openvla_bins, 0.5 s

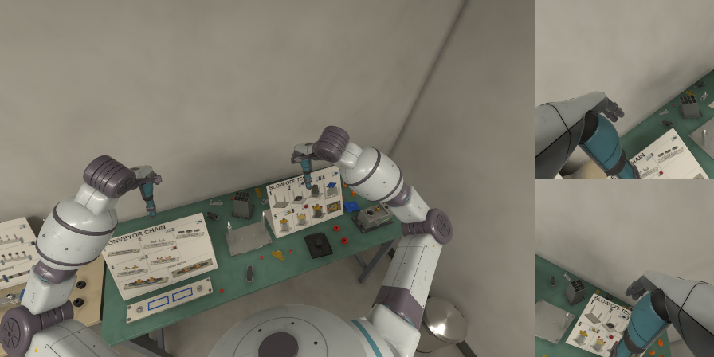R 132 -26 947, -1 68 73, -27 -71 66, 119, tips 21 -14 152, 30 130 154, 6 130 155. L -392 61 834, 0 68 73, 27 71 -66, 119, tips 22 14 152, 30 -130 154, 6 -130 154. Base. Camera 2012, 1 -68 -73

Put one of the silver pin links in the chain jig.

128 128 128 128 128 128 255 128 128 128 128 128 128 128 128 128 128 128 128 128 128 128 255 128 128 128 128 128 128 128 128 128 142 97 121
